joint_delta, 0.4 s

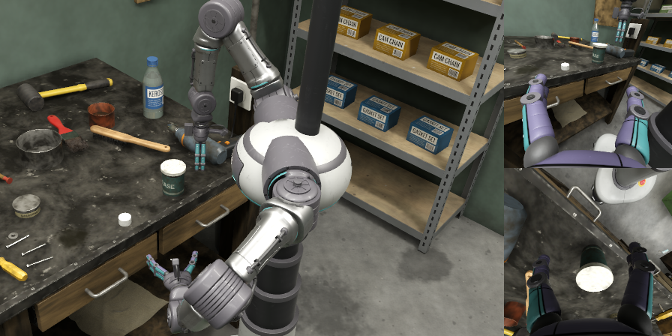R joints 150 15 -20 144 -39 -4 -76, 193 -264 118, 0 0 -100, 0 100 0, 83, tips 0 -50 96, 8 49 97, -8 49 97. L joints 87 56 32 112 50 -49 -87, 248 94 97, 19 -98 -7, -98 -19 2, 83, tips 0 50 96, 8 -49 97, -8 -49 97. Torso joints 323. Camera 210 1005 990, -10 -81 -58, -99 6 8

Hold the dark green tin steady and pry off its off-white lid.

R509528509478521456517500 L477483528512532527470500
